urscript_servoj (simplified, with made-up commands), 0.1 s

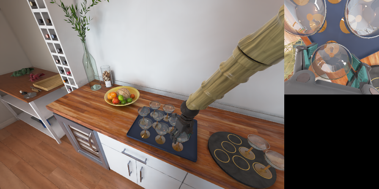R joints 141 -6 23 118 -23 -25 -3, 603 -1 106, 0 1 -100, 71 -70 0, 89. Torso joints 742. Base. Camera 131 37 696, 75 35 -56, 42 -91 0
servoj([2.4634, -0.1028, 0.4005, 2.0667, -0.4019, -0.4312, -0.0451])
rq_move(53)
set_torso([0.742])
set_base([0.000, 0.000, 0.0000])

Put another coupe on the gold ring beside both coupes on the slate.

servoj([2.4621, -0.1034, 0.4000, 2.0663, -0.4020, -0.4304, -0.0450])
rq_move(62)
